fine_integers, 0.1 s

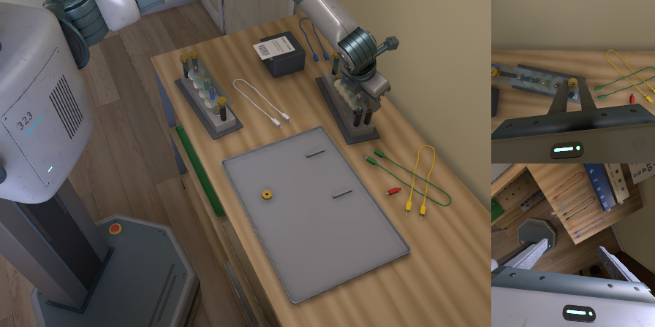R 332 -501 1228, 0 0 -100, 0 -100 0, 128. L 732 450 904, 27 32 -91, 76 -65 0, 24. Base. Camera 643 -458 1789, -17 57 -80, 97 26 -2
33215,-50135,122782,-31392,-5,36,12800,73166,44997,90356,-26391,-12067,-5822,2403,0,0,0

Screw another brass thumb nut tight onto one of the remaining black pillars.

33231,-50158,122766,-31396,-6,20,12800,73132,45003,90355,-27152,-10727,-5979,15,17,1,-5
